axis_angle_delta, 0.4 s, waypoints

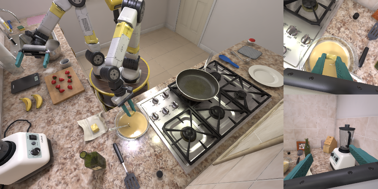R 438 -306 1282, 90 42 -10, 43 -86 26, 110. L 509 267 1083, 20 37 -91, 87 -49 0, 31. Camera 844 415 1732, -58 -14 -80, -21 98 -2

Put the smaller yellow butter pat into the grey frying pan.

right position: 0.0 0.0 0.0; rotation: 0.08 0.41 -0.91 0.1
left position: -5.4 13.9 0.2; rotation: 0.03 0.00 1.00 12.9; gripper: 3.0
